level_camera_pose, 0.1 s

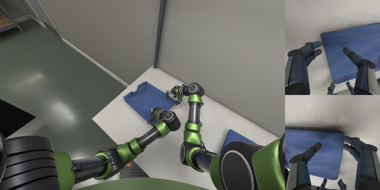R 223 766 451, -14 98 10, 80 17 -58, 56, tips 0 -37 146, 12 36 146, -12 35 147. L 85 767 294, -9 98 15, -54 -17 83, 56, tips 0 37 145, 12 -36 147, -12 -36 147. Base. Head 0 57. Camera 1622, 0 84 54, 100 0 0
R556692363486598510580517442056t500500500i500500500m500500500 L521692323491598515446483583056t500500500i500500500m500500500 B500500500 E500500

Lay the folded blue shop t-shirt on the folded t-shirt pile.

R556696363486598511579518441056t500501500 L521696323490598514444483581056t500499500i500501500
